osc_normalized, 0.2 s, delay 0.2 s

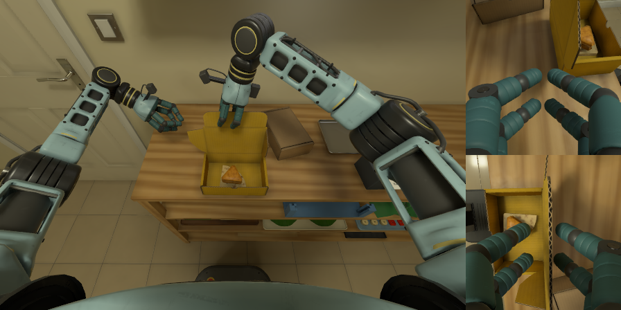R 516 19 1094, 0 25 -97, 100 -2 0, 24, tips 19 -20 131, 19 20 131, -19 19 131, -19 -19 131. L 574 192 1018, -10 -78 -61, -99 13 0, 4, tips 18 11 130, 19 -9 130, -19 -10 129, -19 9 130. Base. Head 0 54. Camera 127 3 1462, 58 0 -82, 0 -100 0

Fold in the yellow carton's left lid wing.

[0.000, 0.000, 0.000, 0.000, 0.000, 0.000, 0.75, 0.000, 0.042, 0.001, 0.000, -0.034, -0.003, 0.000, -0.032, -0.001, 0.000, 0.032, 0.000, 0.000, 0.000, 0.000, 0.000, 0.000, 0.000, 0.82, 0.000, 0.000, 0.000, 0.000, 0.000, 0.000, 0.000, 0.000, 0.000, 0.000, 0.000, 0.000, 0.000, 0.000, 0.000, 0.000, 0.000]
